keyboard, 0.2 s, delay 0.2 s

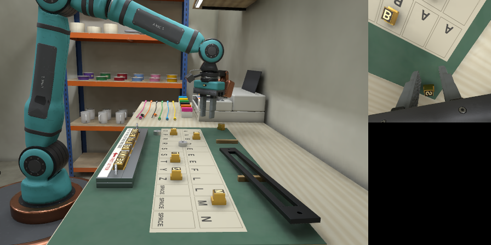R 91 186 972, -1 100 0, -69 0 72, 32. Camera 263, 1 22 98, 100 -3 0

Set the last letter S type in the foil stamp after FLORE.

> d5 f3 w3
